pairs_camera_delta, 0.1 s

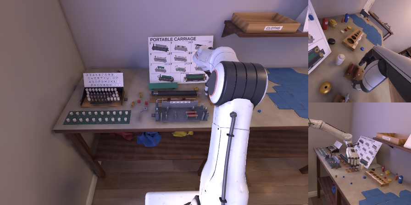R 372 -57 902, 0 71 71, 100 -2 1, 42, tips 21 23 176, 21 110 178, 9 62 105, -14 57 93, -30 56 84. Base. Camera 628, 0 -71 -71

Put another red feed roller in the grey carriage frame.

position x=+0 y=+6 z=+6 rotation rx=+0.1 ry=+0.0 rz=+0.0 grip=+1 thumb thumb_x=+0 thumb_y=+0 thumb_z=+0 index index_x=+0 index_y=+0 index_z=+0 middle middle_x=+0 middle_y=+0 middle_z=+0 ring ring_x=+0 ring_y=+0 ring_z=-1 little little_x=+0 little_y=+0 little_z=+0 | base forward=+0 left=+0 turn_left=+0.0
